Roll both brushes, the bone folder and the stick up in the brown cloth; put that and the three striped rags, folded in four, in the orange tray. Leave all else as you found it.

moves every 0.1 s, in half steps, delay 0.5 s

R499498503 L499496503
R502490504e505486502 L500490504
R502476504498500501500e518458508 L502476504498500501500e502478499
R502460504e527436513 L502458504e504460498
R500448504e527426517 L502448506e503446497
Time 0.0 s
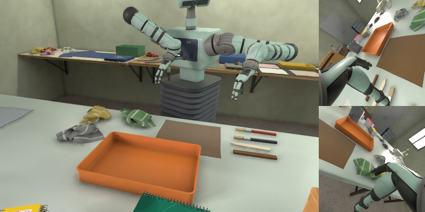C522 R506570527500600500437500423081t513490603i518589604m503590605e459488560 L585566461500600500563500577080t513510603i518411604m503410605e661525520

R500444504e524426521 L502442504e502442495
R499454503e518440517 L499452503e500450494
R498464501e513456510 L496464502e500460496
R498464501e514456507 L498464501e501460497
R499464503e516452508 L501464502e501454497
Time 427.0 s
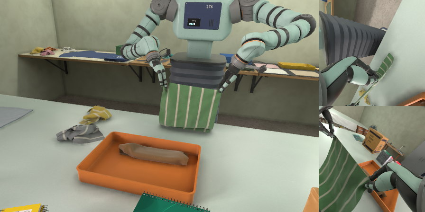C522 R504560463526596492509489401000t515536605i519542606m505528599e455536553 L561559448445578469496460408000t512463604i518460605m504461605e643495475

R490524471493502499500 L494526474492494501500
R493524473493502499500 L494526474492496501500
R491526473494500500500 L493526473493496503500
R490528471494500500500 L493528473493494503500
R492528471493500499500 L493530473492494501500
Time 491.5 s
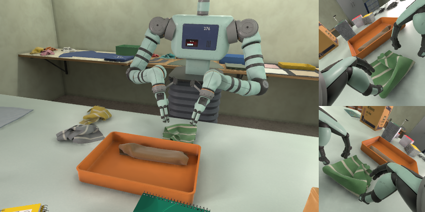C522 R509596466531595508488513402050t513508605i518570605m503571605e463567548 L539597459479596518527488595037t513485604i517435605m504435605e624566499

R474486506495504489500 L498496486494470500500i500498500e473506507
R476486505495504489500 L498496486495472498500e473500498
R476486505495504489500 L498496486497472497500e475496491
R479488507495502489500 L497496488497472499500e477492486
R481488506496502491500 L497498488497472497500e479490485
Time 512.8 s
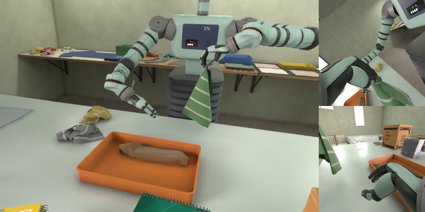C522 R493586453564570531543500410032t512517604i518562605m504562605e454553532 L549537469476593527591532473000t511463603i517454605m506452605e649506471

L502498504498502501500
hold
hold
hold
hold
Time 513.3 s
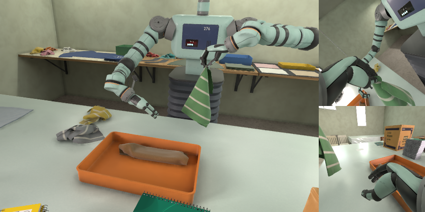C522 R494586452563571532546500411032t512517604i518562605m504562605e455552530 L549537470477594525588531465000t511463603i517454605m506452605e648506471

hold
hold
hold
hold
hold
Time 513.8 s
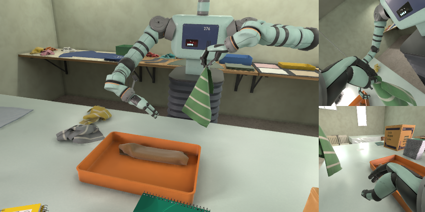C522 R494586452563570533546500411032t512517604i518562605m504562605e455552530 L549537470477594524588531464000t511463603i517454605m506452605e648506471

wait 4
Rt500499500
R501494508500506500500i500501500m500501500
R504492516501512497500
R507490523500516496500
R509490527500518494500
R512490530501522493500
R516490533503526492500
R516488533503526490500
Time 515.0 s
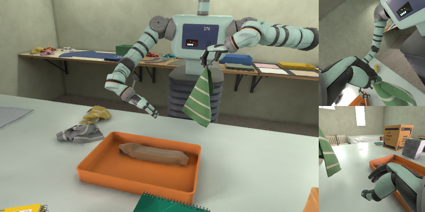C522 R494585453564570531544500410033t512517604i518562605m504562605e454552531 L550537470477594524588531464000t511463603i517454605m506452605e648506471

R518488534501526491500
R520490533501528491500
R520492533500528489500
R521492530501526491500
R521494526503524490500
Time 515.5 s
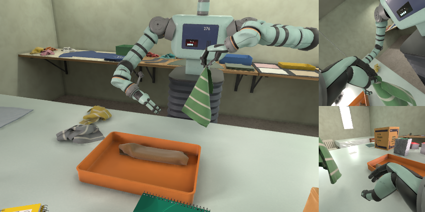C522 R497583459572567519526500404033t512517604i518562605m504563605e451558545 L549537470477594524588531464000t511463603i517454605m506452605e648506471

R525496524501524491500
R529498523499524492500e544532543
R538500519499524492500e560536540
R545500516499526492500
R548500513499526492500
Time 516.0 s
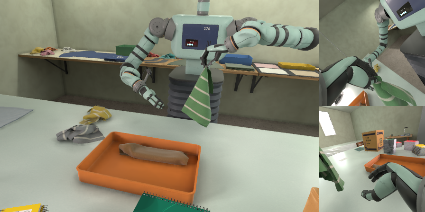C522 R503581467580560498498499400033t512517604i518562605m504563605e452563561 L549537470477594524588531464000t511463603i517454605m506452605e648507471

R546500511498524494500
R539500510498518496500
R528498506498512496500
R514498503499508498500
hold
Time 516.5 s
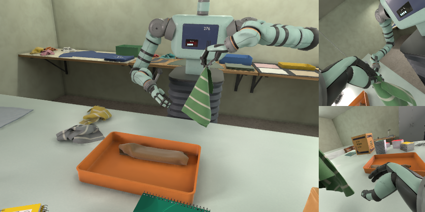C522 R511581471582554480476500403033t512517604i518562605m504563605e466571574 L549537470477594524588531464000t511463603i517454605m506452605e648506471

hold
hold
hold
hold
R508502499
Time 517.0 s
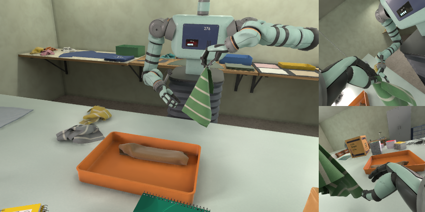C522 R520581472580550467461500408033t512517604i518562605m504563605e483577580 L550537470477594524588531464000t511463603i517454605m506452605e648507471

R516506498
R524510495498498501500
R529516492e508504488
R531516492499500498500e498502486
R529514492e494500485
R521510493e495500487
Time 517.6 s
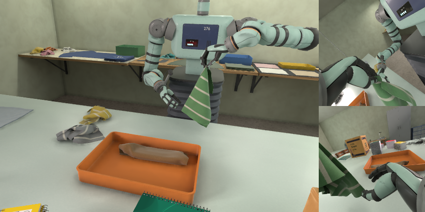C522 R521582472580550467461500408033t512517604i518562605m504563605e484577579 L550537470477594524588531464000t511463603i517454605m506452605e648507471

R516508496e495500489
R509502501
hold
hold
hold
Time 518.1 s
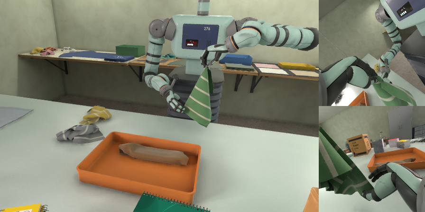C522 R529586469580550467462500408033t512517604i518562605m504563605e485577577 L550537470477594524588531464000t511463603i517454605m506452605e648507471

hold
hold
R498498501
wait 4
Rt500505500i500496500m500495500
hold
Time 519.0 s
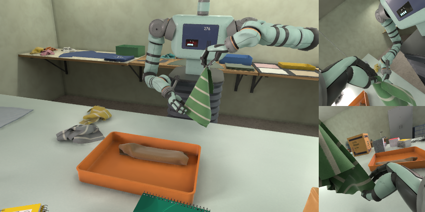C522 R531588469580550467462500408033t512517604i518562605m504563605e485577575 L550537470477594524588531464000t511463603i517454605m506452605e648507471

Ri500495500m500495500
Rt501500500i499500500m500499500
Rt501508498i500494499m500497499
Rt500501500i500498500m500498500
Rt500507498i500495499m500497499
Rt502519494i499488496m500493498
Rt500501501i500497500m500496500
Rt499497502m500497501
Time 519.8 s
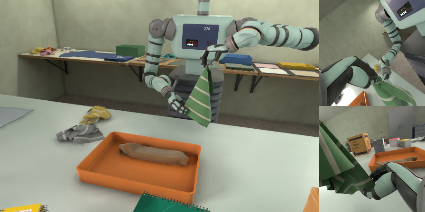C522 R531588469580550467462500408024t513521604i518558605m504557605e485577575 L550537470477594524588531464000t511463603i517454605m506452605e648507471

Rt499495503i501502502m500498501
Rt500502500m500499500
Rt502518493i499489496m500494497
Rt504530485i499480491m500490495
Rt504528483i499481490m500489495
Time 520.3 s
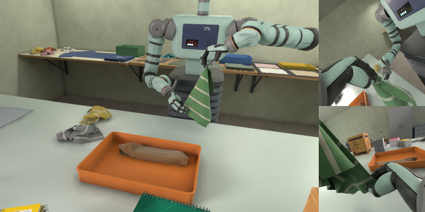C522 R531588469580550467462500408006t514532602i517549604m504551604e485577575 L550537470477594524588531464000t511463603i517454605m506452605e648507471

Rt504526485
Ri501481491m501493497
hold
Rt504526484i499480490m501493497
Ri499479490
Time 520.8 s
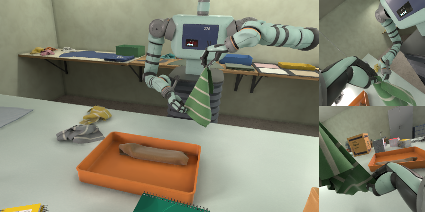C522 R531588469580550467462500408000t513536602i516547603m503546603e485577575 L550537470477594524588531464000t511463603i517454605m506452605e648507471

Rt504527484
Rm501493497
Ri498479489m501492496
Rt504528483i498478489
hold
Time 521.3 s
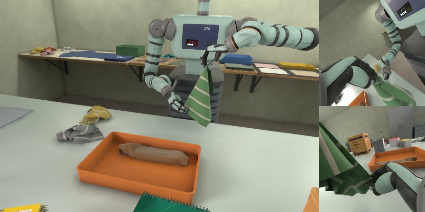C522 R531588469580550467462500407000t514537602i518547604m503544603e485577575 L550537470477594524588531464000t511463603i517454605m506452605e648507471

hold
Rm501491496
Ri498477488
Rt504529482
hold
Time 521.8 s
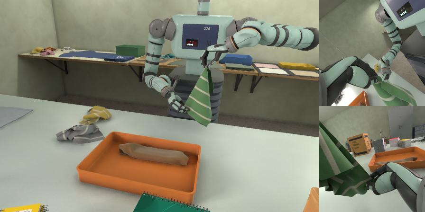C522 R531588469580550467462500407000t514538602i518547605m503543603e485577575 L550537470477594524588531464000t511463603i517454605m506452605e648507471

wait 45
R497494497499496503500 L502498504502502499500
R493492494500490506500 L506498504502504499500
R491490489501486508500 L510500503501506497500
R489486485500484511500 L510502503503508497500
R489484483500482511500 L512502504504508498500m498512494
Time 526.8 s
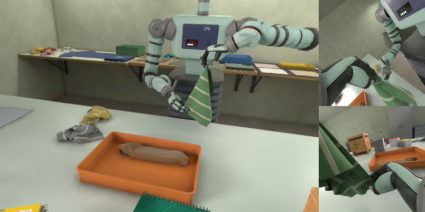C522 R531588469580550467462500408000t514537603i518547605m504543604e485577575 L550537470477594524588531464000t511463603i517454605m506452605e648507471

R490484480501478513500 L515502505504508498500
R490484480500476515500 L515504505503508497500
R489482479500476515500 L513504505503508497500i499522488
R489482479499476513500 L511504506501508497500t507469481
R491482478499476513500 L511506506501506497500
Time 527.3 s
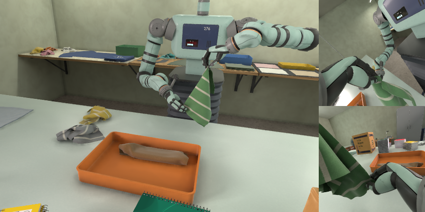C522 R529586466580556476473498404000t514537603i518547605m504543604e477576568 L552538470480594528586531460000t511463603i517454605m506452605e648507471

R491482478499478513500 L509506507501504497500
R493482479497480514500 L509506507
R495484478497480514500 L508506508499502498500
R498484479496478512500 L506508508
R500484478496478512500 L506510508497500499500
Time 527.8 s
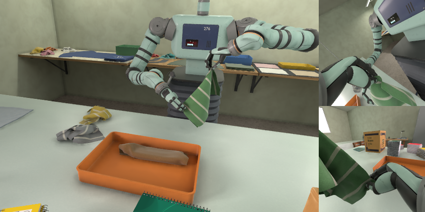C522 R526582460575566494496495400000t514537603i518547605m504543604e462568553 L556540471484594531584530454000t511463603i517454605m501453604e649508471

R501484476495480515500 L506510508496500500500
R503484475493480516500 L504510509496500500500
R503484477493478516500 L504512509496500500500
R503484477493478516500 L504514509494500500500
R505484476493480516500 L504514509494498502500
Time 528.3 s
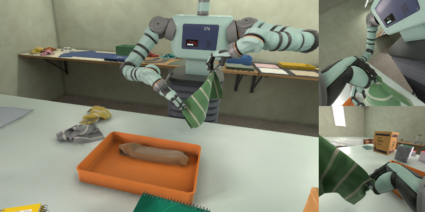C522 R524579454566575506517494402000t514537603i518547605m504543604e456558539 L558543473486594532583528453000t511463603i517454605m501453604e650509472

R505486476491480515500 L504516509494498502500
R506486478491480515500 L504516509494500500500
R507486480491480515500 L503516507494500500500
R507488480490480513500 L502516506496500500500
R506488482489482511500 L502516504496500500500
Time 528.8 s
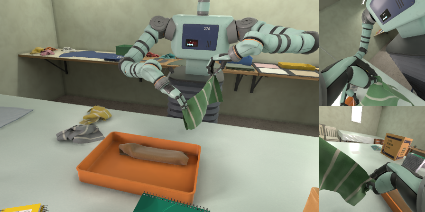C522 R525576447552584514537492408000t515537603i518547605m504542604e456550526 L559547474486595527584526452000t511463603i517454605m501453604e652510473

R506488482487482510500 L500516504494498500500
R508490484486480508500 L498518505493498499500e500502500
R508490484484480509500 L497522503493498499500e497504499
R510488483483480511500 L494524502494496500500
R510488483483480511500 L493524505494496500500
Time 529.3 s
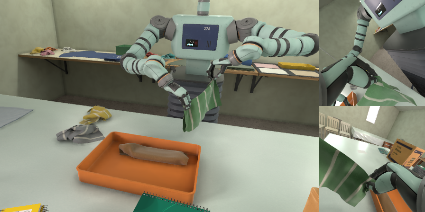C522 R526574441539591515554491416000t515538603i518547605m504542604e461544517 L560552476485596523584525451000t511463603i517454605m501453604e654512475

R511490485482478509500 L493526505493496499500
R511490485482478509500 L493526505493496499500
R512490487484480509500 L493522505494494500500
R511490489484482509500m500491495 L493520505496494500500
R509490490486484508500 L493520505495496498500
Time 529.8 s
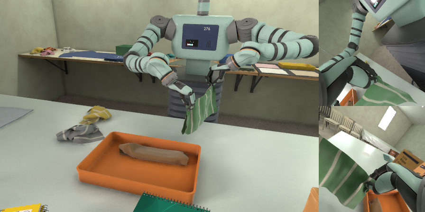C522 R529571434527596508571486431000t515538602i518547605m504542604e466541511 L559559476484597516585522452000t511463603i517454605m501453604e654514475

R508492492487486505500t503529482 L493518503495496498500
R504494494491490504500i498476487 L494512502496496500500
R503496497493494503500 L497506503
R502496499496496502500 L497502503
hold
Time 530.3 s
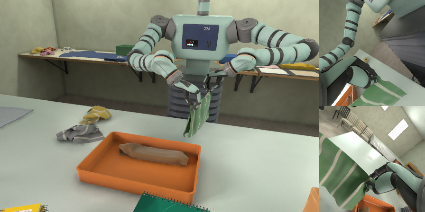C522 R531570430518598497584483449000t515538602i518547605m502541603e471538506 L558566476484598511587519455000t511463603i517454605m501453604e654518476

hold
hold
hold
hold
hold
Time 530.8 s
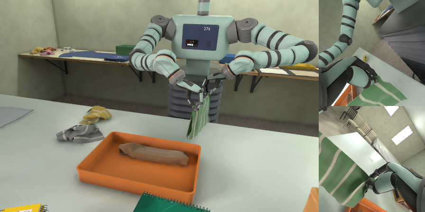C522 R533569428515599492588483456000t515538602i518547605m502540603e473537505 L557569476485598508588517456000t511463603i517454605m501453604e653520476

L497496503
hold
hold
hold
hold
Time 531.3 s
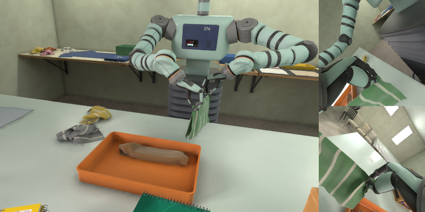C522 R533569428515599492588483456000t515538602i518547605m502540603e473537505 L557569476485598508588517456000t511463603i517454605m501453604e653520476

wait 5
R498508505499500498500 L500510504497500499500
R496520506498500496500 L498522505496500495500
R493528505498500494500 L493530505497500493500
R490534506497500493500 L491534504496500491500
R488536507494500492500 L488534507494500492500
R482534509494500492500 L484532509494498492500
R474530515495500489500 L477530514494500490500
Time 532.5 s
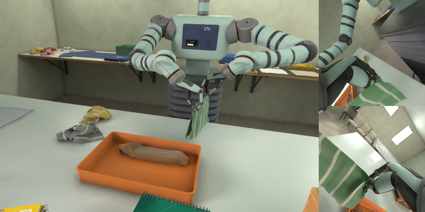C522 R532570428516598492588482456000t515538602i518547605m502540603e473538505 L556570476485599507588517456000t511463603i517454605m501453604e653520476

R466526518495500487500 L468526517494500490500
R462526518493500488500 L463524520494500490500
R463526520494500490500 L460524519494500490500
R465526519495500489500 L462526518496500491500
R466526516496500491500 L466526518496500491500
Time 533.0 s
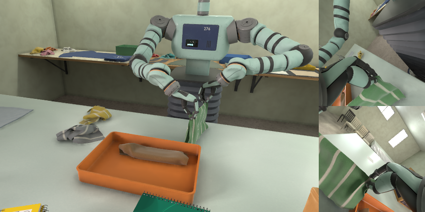C522 R530580429522597489587475457000t515538602i518548605m502540603e473544510 L554580477493600504589508456000t511463603i517454605m501453604e647524474

R466528518494500492500 L468526517494500492500
R466528518495500493500 L466526518495500493500i499523487
R466526516497500493500 L466526518495500493500
R466526516497500493500 L466524516495500493500
R466528518498500494500 L464526517495500493500
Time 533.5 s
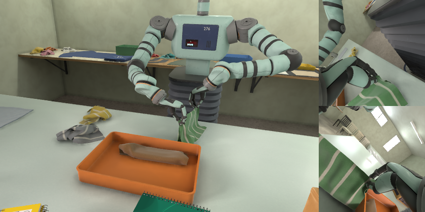C522 R520588433533593484583463458000t515539602i518548605m502540603e469552518 L544588481502600499589497455000t511463603i517454605m501453604e634529470

R466526518498500494500 L465526519494500492500
R466526518498500494500 L466526518494500492500
R468524517496500495500 L466524518495500493500
R468524517497500497500 L468522517495500493500
R470522517498500496500 L468522517495500493500
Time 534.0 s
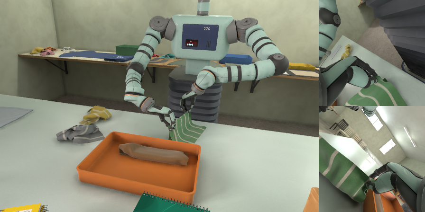C522 R511596437540590480580455460000t515539602i518548605m502540603e468557524 L535597486510599495589489456000t511463603i517454605m501454604e621534469

R469520515498500496500 L468520517498498494500
R470518517498500496500 L470518517496500495500
R476514514 L475514513496500495500
R482510509499500498500 L482510509
R492504506 L492504508
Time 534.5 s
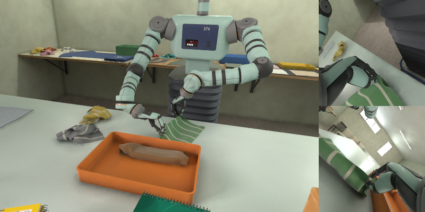C522 R502604442544587478578450461000t515539602i518548605m502540603e467559528 L526604490518598491588480456000t511463603i517454605m501454604e607538471

hold
hold
hold
hold
hold
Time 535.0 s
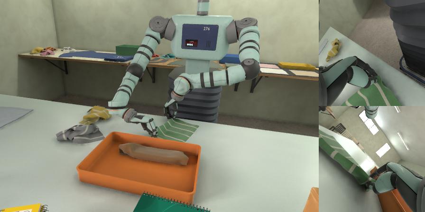C522 R494610445547585477576447462000t515539602i518548605m502540603e467559528 L518610493523597489587474457000t511463603i517454605m501454604e596540474

R503494501 L503498501
hold
R503496503
L503496501
hold
hold
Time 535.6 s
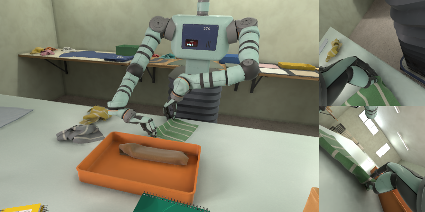C522 R494610445547585477576447462000t515539602i518548605m502540603e467559528 L518610494523597489587475457000t511463603i517454605m501454604e596541475

R503496501t503525485i498478489m502496497 Lt506472483i499521489m502509495
R503494501501500502500t500509495i499490495m501504500 Lt503488494i500508496m502501499
Rt498490501i500505499m501513502 Lt502508500i500494499m502492500
R503494501502500504500t498482502i499509500m500516502 L503496501500502500500t501515501i500489500m502489500
R503494501t497480503i499510500m501517503 Lt501518502i500488501m501490501
Rt499487502i500507501m500509502 L503496501501500502500t500512501i500492501m500494501
Rt500496500i500502500m500502500 Lt500504500i500498500m500498500
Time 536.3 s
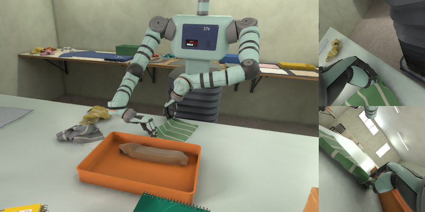C522 R494610445547585477576447462000t515539602i518548605m502540603e467559528 L518610494523597489587475457000t511463603i517454605m501454604e596541474

Rm500499500
Rt500501500 Lt500499500m500501500
hold
Rt500499500i500501500m500501500 Lt500501500i500499500m500499500
Lm500499500
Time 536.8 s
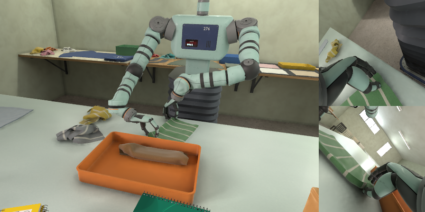C522 R494609445546586478577449461025t512521605i517558605m504559605e466559529 L518610493522597489587475457024t513479604i518442605m503442605e597541474

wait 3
R485494511502500506500 L482498509502500504500
R469494519505500511500 L465498519502500506500
R462494522505498513500 L460496523503500507500
R463492522506500515500 L465494521505498511500
R472478516508504514500 L479482511506492510500
R480466510511510511500t500497500i500503500m500503500 L490464506508486510500t500504500i500496500m500496500
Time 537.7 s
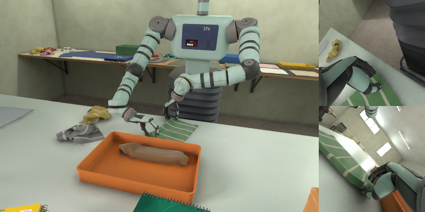C522 R494609445545586478577450461026t513520604i518559605m504559605e466559529 L518610494522597489587476457026t513480604i518441605m503441605e597541474

R488456507513514510500t500496500i500504500m500504500 L497454503511478511500m500495500
R492452508514518507500t500497500i500503500m500503500 L502452499512472508500m500497500
R497462510513520505500t500493500i500507500m500507500 L509462496509472507500t500507500i500493500m500493500
R502472510510520504500t500489500i500511500m500511500 L515472489507474506500t500511500i500489500m500489500
R505478511510522503500t500490500 L525478481507474506500
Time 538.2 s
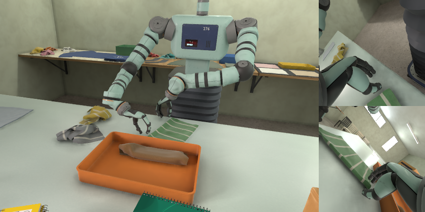C522 R484606450533593483582463457027t513520604i518559605m504559605e458558534 L508607498515599495590484459026t513480604i518441605m503441605e592543477

R505480513512522502500 L532480474507472506500
R506482515512522504500 L541482468506472504500
R504484516510524504500e479486517 L547484461506472504500
R504484516510526503500 L550486458506472504500
R507486517511526500500 L550486458506472504500
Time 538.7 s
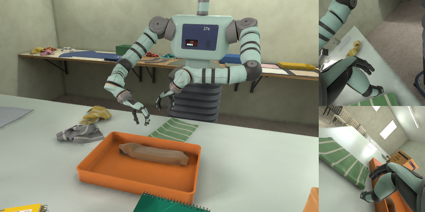C522 R482597453525596489574474439047t512510604i518570605m503570605e450555541 L510597497507600506598494482048t512490604i518430605m503430605e599542475

R506488519509526501500 L545488458505474502500
R506490519509526501500 L543490456504474500500
R505492517508526499500 L536492461503474501500
R504492516506524500500 L529494464502476504500
R507494517504524500500 L519498468503476503500
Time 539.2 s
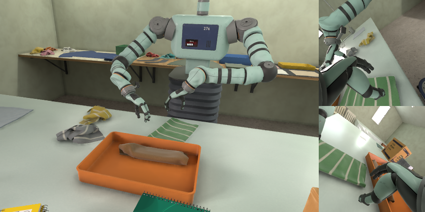C522 R482593456520598494558483420055t512506604i518573605m503573605e444552547 L521593486500599513600499509055t512494604i518427605m503427605e616542474

R511498515504526498500t500498500i500502500m500502500 L513500473503476501500t500502500i500498500m500498500
R515502515506526498500t500494500i500506500m500506500 L508500473500476500500t500506500i500495500m500495500
R521502515506528498500 L506500472501476502500i500495500
R528502515504530498500 L506502472501474502500
R529502514504530498500i500501500 L506504474501474502500
